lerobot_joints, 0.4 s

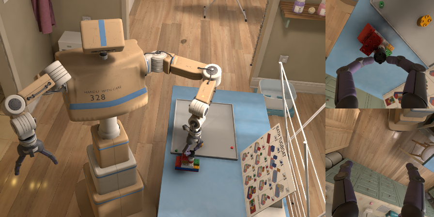R joints 133 -12 116 86 78 42 110, 406 -394 368, 0 0 -100, 0 100 0, 126, tips 0 -74 146, 0 74 147. L joints 95 48 -112 102 -71 -1 70, 374 343 118, 0 0 -100, -27 96 0, 25, tips 0 22 130, 0 -20 131. Torso joints 607. Base. Camera 1354 -312 1431, -68 33 -66, 40 92 5
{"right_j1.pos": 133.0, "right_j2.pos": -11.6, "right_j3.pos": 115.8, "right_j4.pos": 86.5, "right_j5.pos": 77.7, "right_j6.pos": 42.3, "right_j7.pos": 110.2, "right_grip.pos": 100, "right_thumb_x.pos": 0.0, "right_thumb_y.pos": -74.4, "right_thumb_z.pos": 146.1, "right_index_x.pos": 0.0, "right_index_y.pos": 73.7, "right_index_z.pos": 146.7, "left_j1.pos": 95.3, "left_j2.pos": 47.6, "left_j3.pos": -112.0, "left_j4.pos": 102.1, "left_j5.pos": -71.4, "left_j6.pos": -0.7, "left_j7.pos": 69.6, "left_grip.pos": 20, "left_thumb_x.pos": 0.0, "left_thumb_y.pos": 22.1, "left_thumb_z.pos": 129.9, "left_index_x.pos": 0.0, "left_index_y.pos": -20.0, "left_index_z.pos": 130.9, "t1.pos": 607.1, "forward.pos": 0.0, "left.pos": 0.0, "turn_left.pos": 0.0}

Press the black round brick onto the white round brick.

{"right_j1.pos": 133.0, "right_j2.pos": -11.6, "right_j3.pos": 115.9, "right_j4.pos": 86.5, "right_j5.pos": 77.7, "right_j6.pos": 42.3, "right_j7.pos": 110.2, "right_grip.pos": 100, "right_thumb_x.pos": 0.0, "right_thumb_y.pos": -74.4, "right_thumb_z.pos": 146.1, "right_index_x.pos": 0.0, "right_index_y.pos": 73.6, "right_index_z.pos": 146.8, "left_j1.pos": 94.1, "left_j2.pos": 48.5, "left_j3.pos": -111.9, "left_j4.pos": 101.9, "left_j5.pos": -69.7, "left_j6.pos": -1.5, "left_j7.pos": 69.0, "left_grip.pos": 8, "left_thumb_x.pos": 0.0, "left_thumb_y.pos": 15.7, "left_thumb_z.pos": 127.4, "left_index_x.pos": 0.0, "left_index_y.pos": -9.9, "left_index_z.pos": 126.6, "t1.pos": 607.1, "forward.pos": 0.0, "left.pos": 0.0, "turn_left.pos": 0.0}
